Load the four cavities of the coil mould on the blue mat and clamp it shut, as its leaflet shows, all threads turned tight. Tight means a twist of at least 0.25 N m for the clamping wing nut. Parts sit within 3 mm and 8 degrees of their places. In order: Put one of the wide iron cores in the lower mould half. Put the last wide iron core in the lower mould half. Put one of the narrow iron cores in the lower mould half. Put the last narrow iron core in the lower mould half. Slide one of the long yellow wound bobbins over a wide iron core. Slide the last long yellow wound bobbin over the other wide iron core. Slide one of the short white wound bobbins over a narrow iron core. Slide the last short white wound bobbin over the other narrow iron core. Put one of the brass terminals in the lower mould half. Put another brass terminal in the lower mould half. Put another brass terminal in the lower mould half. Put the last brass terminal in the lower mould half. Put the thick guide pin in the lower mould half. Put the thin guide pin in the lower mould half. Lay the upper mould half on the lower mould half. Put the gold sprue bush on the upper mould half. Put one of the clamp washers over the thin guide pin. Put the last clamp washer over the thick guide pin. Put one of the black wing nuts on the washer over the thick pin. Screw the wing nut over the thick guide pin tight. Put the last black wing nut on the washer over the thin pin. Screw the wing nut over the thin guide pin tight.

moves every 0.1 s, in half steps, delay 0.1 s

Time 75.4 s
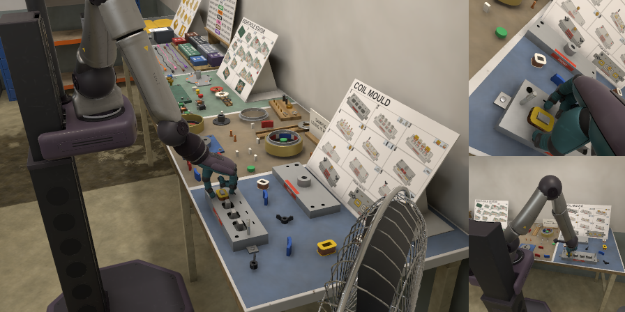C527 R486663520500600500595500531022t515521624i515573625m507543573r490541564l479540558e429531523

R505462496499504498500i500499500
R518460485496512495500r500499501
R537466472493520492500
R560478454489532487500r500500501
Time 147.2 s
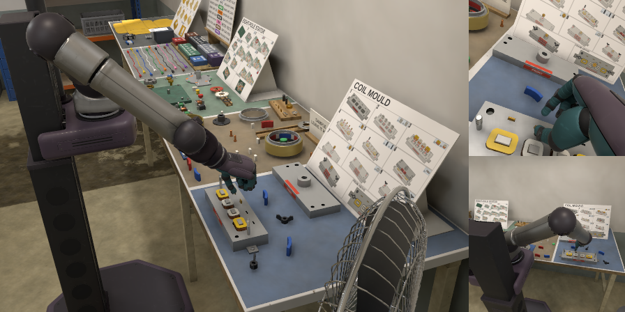C527 R499654515501597523598494521007t515530624i516560625m506544573r490540565l479539559e405549497

R525486633494502502500m500500501
R528494653494502500500
R531498661494504500500
R530500665494504500500
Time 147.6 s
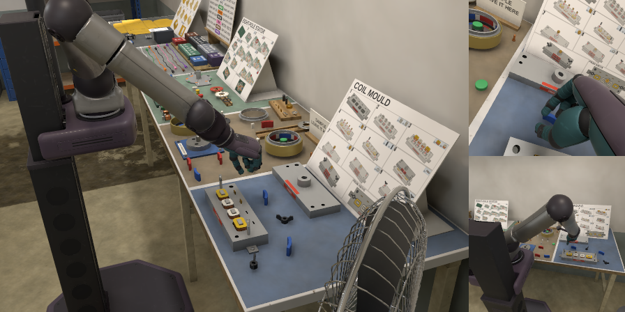C527 R503652534500598520598495520004t515533624i516560625m506544574r490540566l479539559e412543503

R530500665494504500500
R530498665494504500500
R530498665494504500500
R530498665494504500500
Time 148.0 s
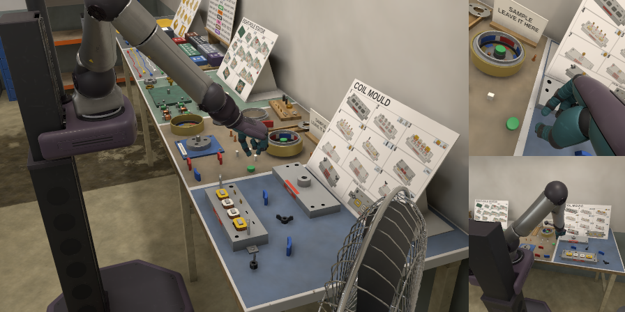C527 R509652564500599516598497518004t515533624i516560625m506544574r490540566l479539559e434534522

R530498665494504500500
R532496665494504500500
R531496663492504501500e559478681
R529496662e540486683
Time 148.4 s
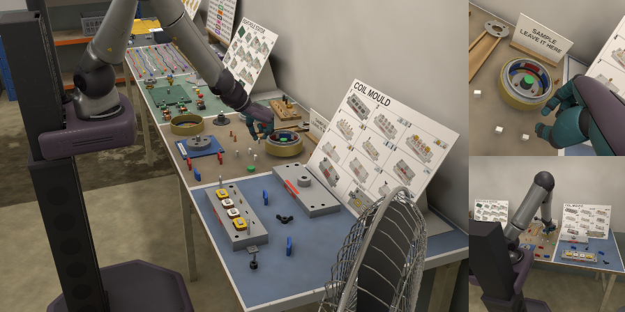C527 R514653587500599514599498516004t515533624i516560625m506544574r490540566l479539559e446530542

R528496660493502498500e526496679
R528496660493502498500e515506671
R529496662493504498500e511516653
R529498663494504500500e509526637
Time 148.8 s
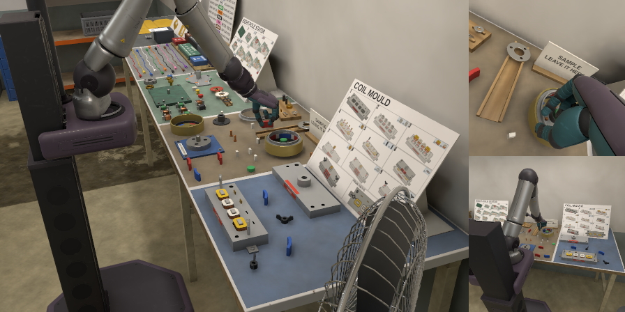C527 R521652616500600509599498514004t515533624i516560625m506544574r490540566l479539559e452529577

R529498663494504500500e516538613
R527500664494504500500
R527498664494504500500
R527500664494504502500
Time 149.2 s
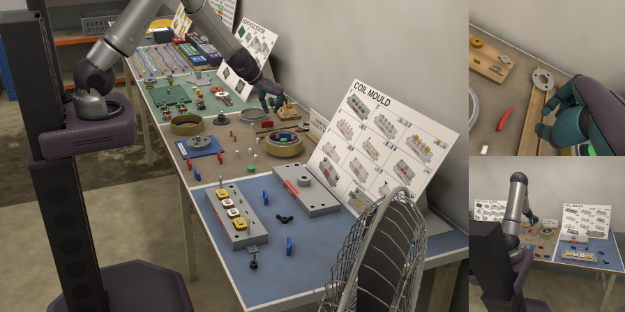C527 R526652640501600506599499512004t515533624i516560625m506544574r490540566l479539559e454533590

R529498663494504500500
R529498662494504500500
R528500653496504499500
R524506636496504499500
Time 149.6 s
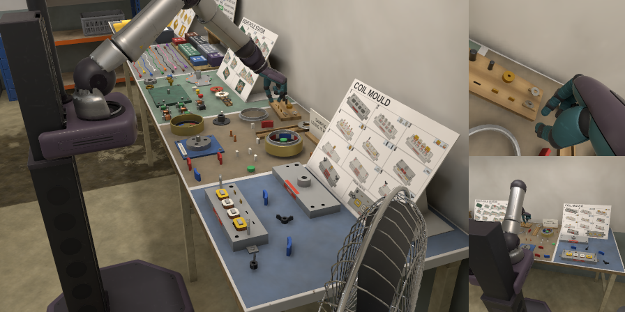C527 R531652667500600502599500510004t515533624i516560625m506544574r490540566l479539559e461546601

R520514607
R513526574
R508532542
R502532518
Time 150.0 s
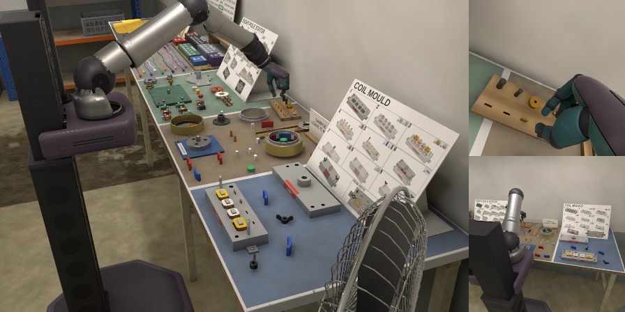C527 R535655684500600500600500509004t515533624i516560625m506544574r490540566l479539559e465560612

R502522506
R500512500500500500500
hold
hold
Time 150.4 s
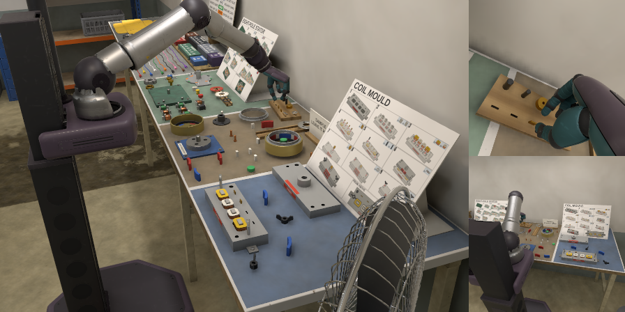C527 R535659686500600500600500509004t515533624i516560625m506544574r490540566l479539559e465565615

hold
hold
hold
R499496496
R500496494
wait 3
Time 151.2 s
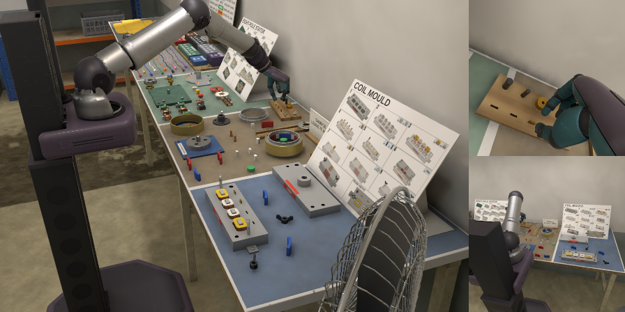C527 R535659685500600500600500509004t515533624i516560625m506544574r490540566l479539559e465564615

hold
R497504499e494502508
R497512497
R497526499
R499538498
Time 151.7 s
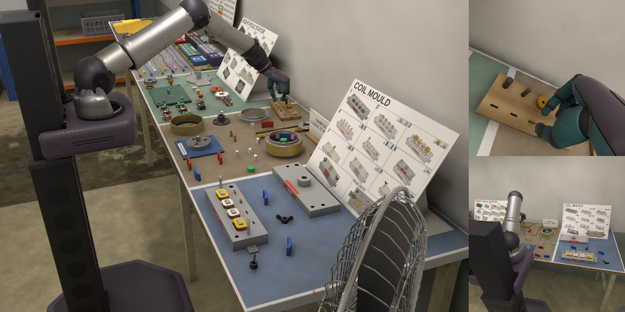C527 R535661685500600500600500509004t515533624i516560625m506544574r490540566l479539559e465565616

R499538498
R499532496
hold
hold
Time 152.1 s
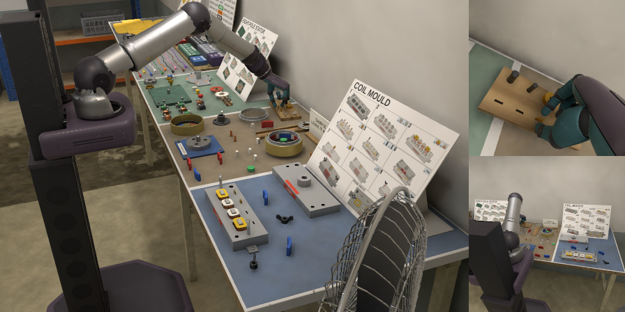C527 R535667685500600500600500509004t515533624i516560625m506544574r490540566l479539559e465568617

hold
R499500498
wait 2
Rt500505500i501496500
hold
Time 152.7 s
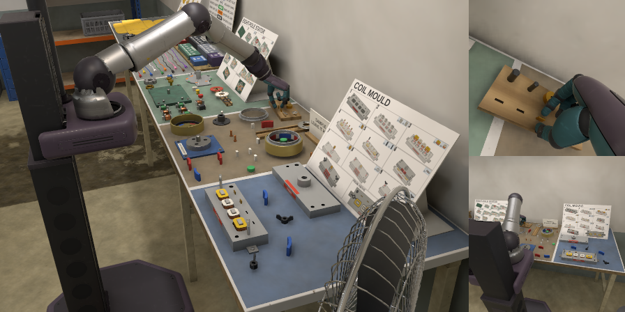C527 R535667685500600500600500509004t515533624i516560625m506544574r490540566l479539559e465569617

Rt500506500i500496500
Rt500505500i500495500
Rt500505500i501495500
Rt500505500i501493500
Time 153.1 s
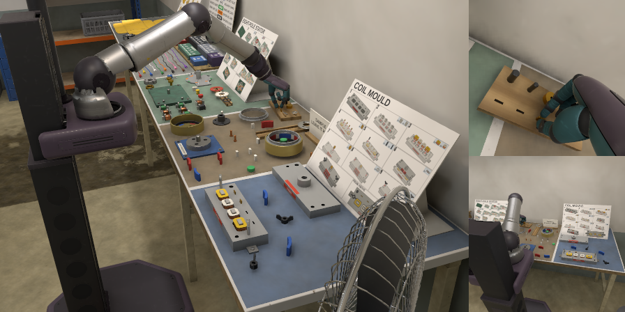C527 R536667685500600500600500508000t515540625i516557626m506544574r490540566l479539559e465568617

R497500497t500504499i501494498
Rt500508497i501490496m500500498r500501498l500500499
Rt501513494i502486494m500500497r500500497l500500497
Rm500500497l501500497
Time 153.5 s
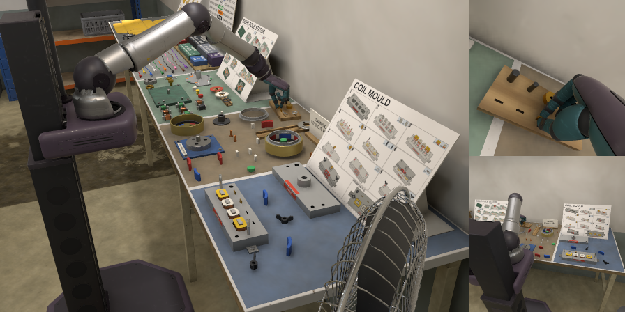C527 R535667685500600500600500508000t515542624i516555626m506544573r490540564l479539558e465568617

R497498499m500500497r500500497
R497494499t501512496m500500497r500500497l501501498
R497490499m500500497l500500498
R499486498t501510497i502488496m500500497r500500497l500500498
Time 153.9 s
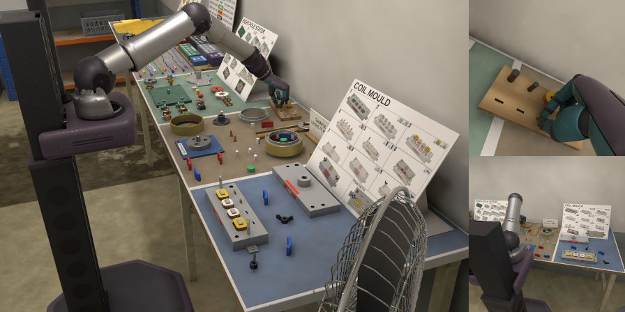C527 R535667685500600500600500509000t515542624i516554625m506544569r490540561l479540555e465568617

R499484496t501506498i501492498m500500497l500500498
R499484496t501505498i501494498m500500497r500501498
Rl500501499
Rr499502500
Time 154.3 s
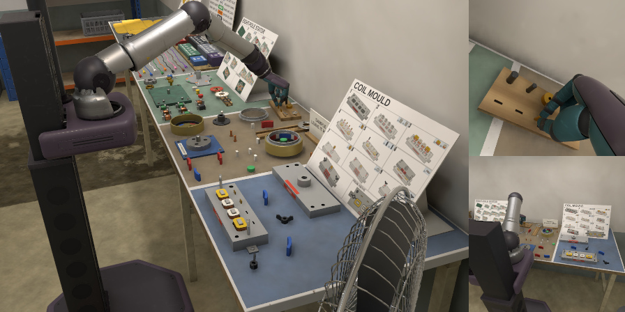C527 R535665685500600500600500509000t515541624i516554626m507544565r490541558l479540553e465567617

hold
R501496497
hold
hold
R499488496
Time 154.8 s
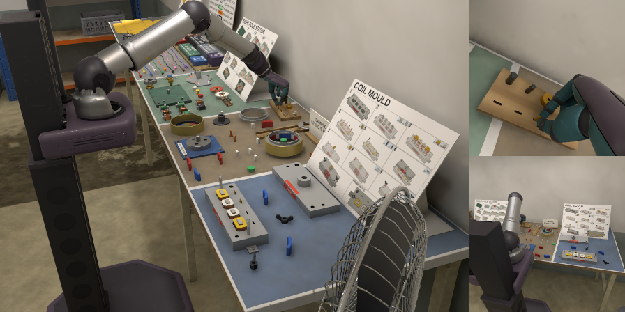C527 R535664685500600500600500509000t515541624i516554626m507544565r490542559l478540553e465567616

R499476496
R497452492
R496434482
R490428459499500498500
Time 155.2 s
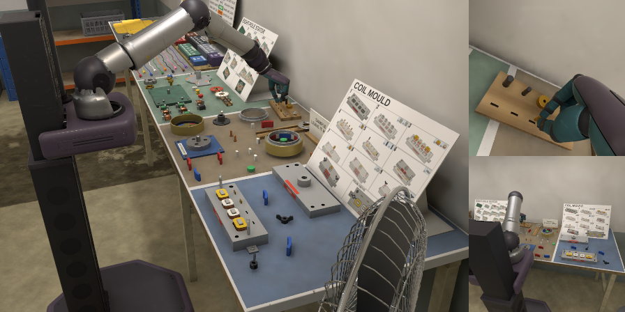C527 R535659684500600500600500508000t515541624i516554626m507544565r490542559l478540553e465563615

R486436431
R480456393497498497500
R477476366495496498500e473410433
R472490347494496496500e466412433
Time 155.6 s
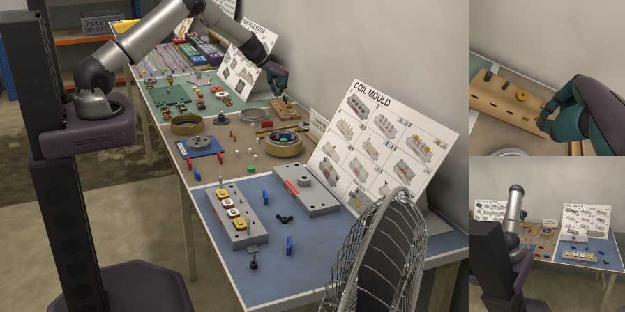C527 R533650670502600498600499509000t515541624i516554626m507544565r490542559l478540553e462549605

R471496337494496496500e461418437
R469498333494496496500m500500501
R469498333495496498500
R469500333495496498500
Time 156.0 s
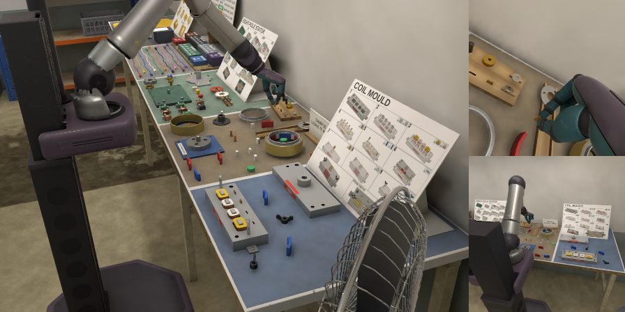C527 R529650647504600496599496512000t515541624i516554626m507544566r490542559l478540553e457539598

R468500335495496498500
R468500335494498496500
R468500333494498496500
R469500333494498496500
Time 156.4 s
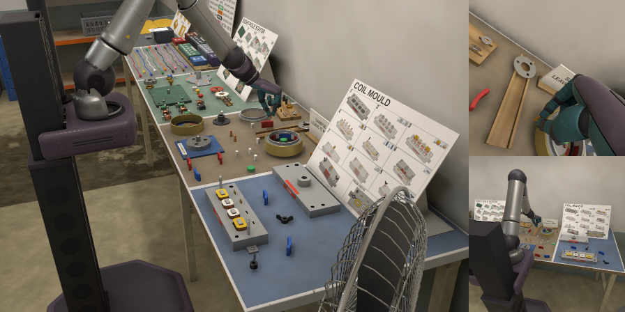C527 R523650617507599493599494514000t515541624i516554626m507544566r490542559l478540553e449528586

R469500333495496498500e490476391
R468500335495496498500
R468500335494496496500
R469500337494496496500
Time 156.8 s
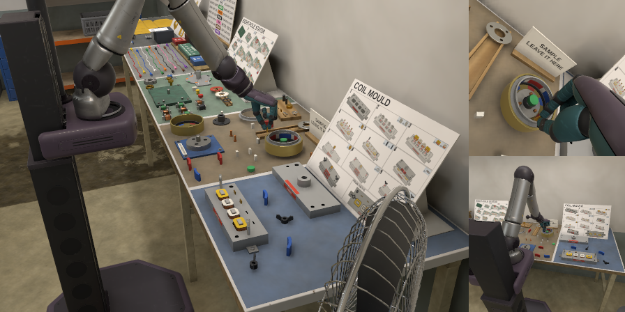C527 R518650590509599490598493516000t515541624i516554626m507544566r490542559l478540553e446524568

R471500337494496496500
R471498337494496496500
R468500335494496496500
R468500335494496496500e436516359
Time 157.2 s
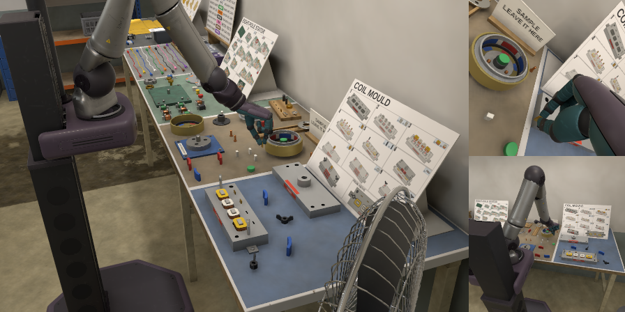C527 R514650567512598487598491518000t515541624i516554626m507544566r490542559l478540553e442524552

R468500335494496496500e425522359
R470498335494496496500e414530363
R470498335494496496500e407534372
R470498335496496495500e398544377
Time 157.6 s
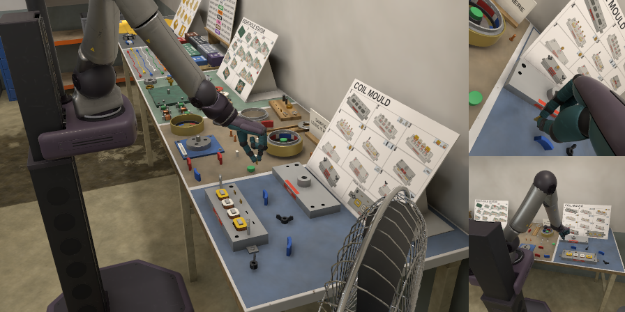C527 R508650537514598484597489521000t515541624i516554626m507544566r490542559l478540553e427528525

R469500337496496495500t501507498e392552383
R471502343494498496500t501508498i501492498m500500499r500500499e393562393
R472508357494498496500t501510497i501491497m500501498r500501498l500501499e402566407
R478520389t501508497i501492497e425566424
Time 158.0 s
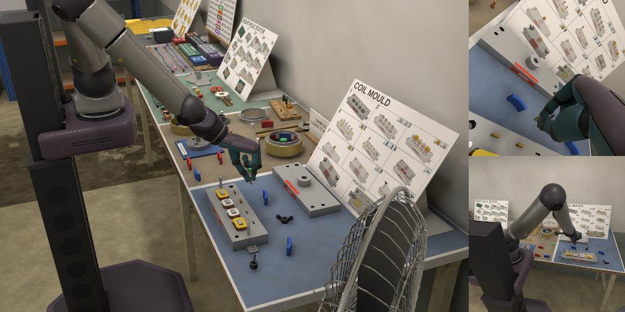C527 R503650511517597481597488523000t515541624i516554626m507544565r490542558l478541553e410537507

R483532421t502509497i502491497l500501499
R491542456t502511496i502490496m500500499
R495544480t501506498i501494498
R498536494
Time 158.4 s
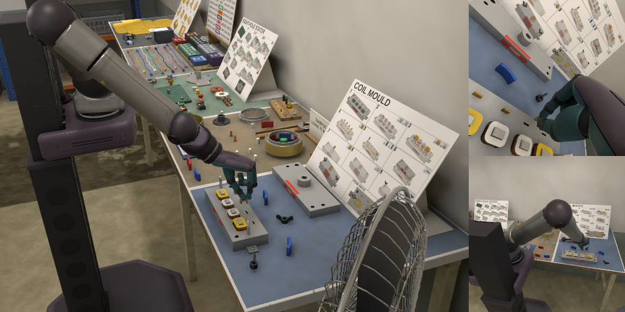C527 R501656501518597481596487524000t516542624i517554626m507545564r490543557l478542552e404546499

R498526501497500499500m500499501r500500501l501499501
Rm500499502r500499501
hold
R499500503500500500500
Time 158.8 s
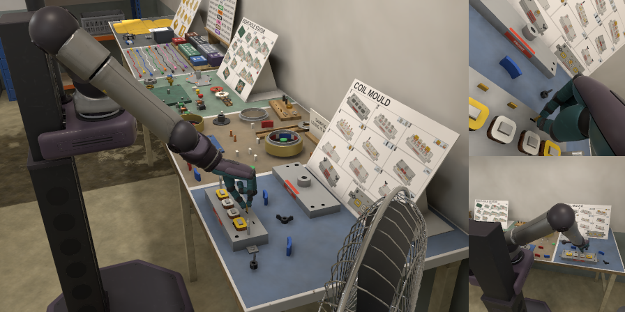C527 R501660501518596480596487524000t515541624i516555626m507544565r490542558l479541552e406548498

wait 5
R499500504
hold
hold
R499500503
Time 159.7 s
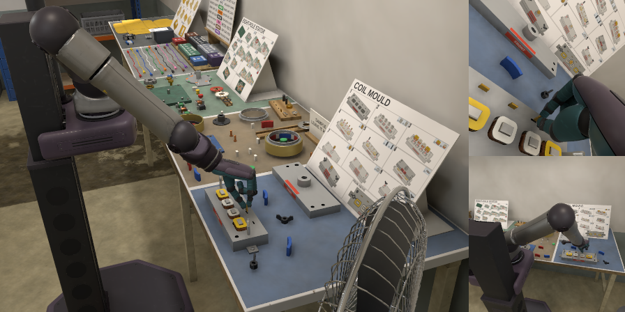C527 R501660501518596480596487524000t515541624i516555626m507544566r490542558l479541553e406548498

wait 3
R501500502499498503500
R501500502497496503500
R501500502496496506500
hold
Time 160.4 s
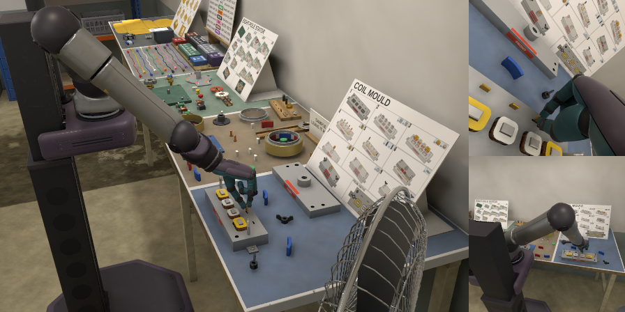C527 R501660501517596480596488525000t515541624i516555626m507544566r490542558l479541553e407548498

R501502502499498503500
hold
R498504501
R498502501
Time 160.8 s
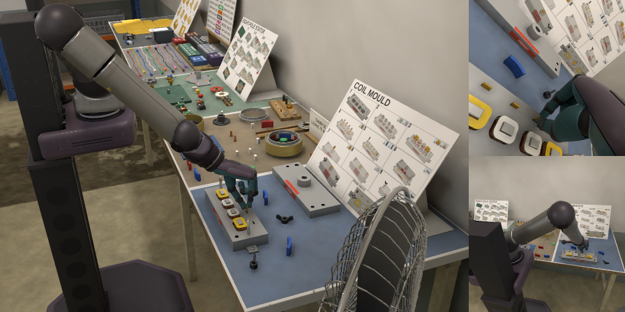C527 R501661501516597479596490526000t515541624i516555626m507544566r490542558l479541553e408548499

R498504501503500501500
R500504500508500504500
R501504496520500508500
R502502493529500511500
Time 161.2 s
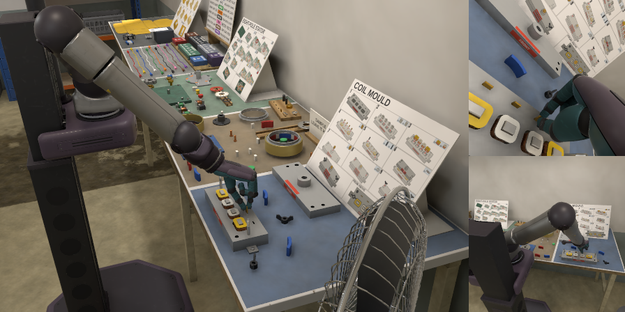C527 R501661501515597481596490526000t515541624i516555626m507544566r490542558l479541553e407550497

R502502489536500513500
R503504490531500510500
R502506495522500507500
R500508500
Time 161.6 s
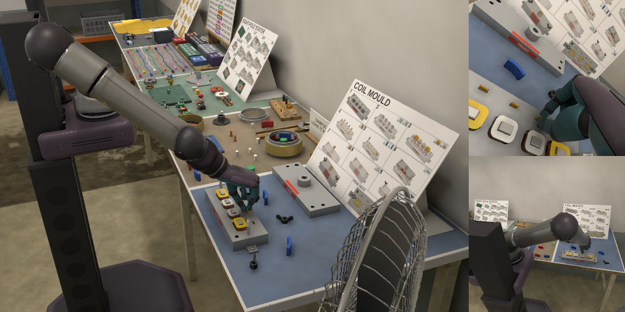C527 R502662500509600499597492524000t515541624i516555626m507544566r490542558l479541553e403558492

R498508501
hold
R499498503t501508497i501492497
Rm500501499
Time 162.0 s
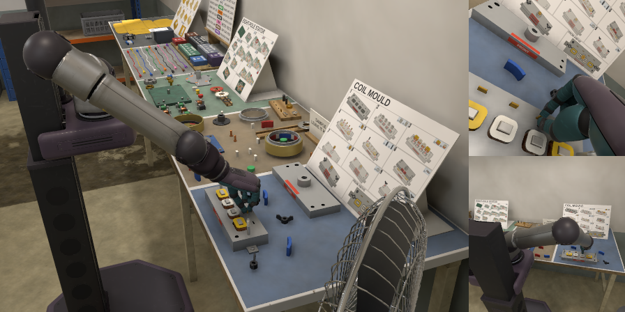C527 R502663500508600502597492524000t515542624i516555626m507544566r490542558l479541553e402559491

Rt501507498r500501499
Rl500501499
hold
hold
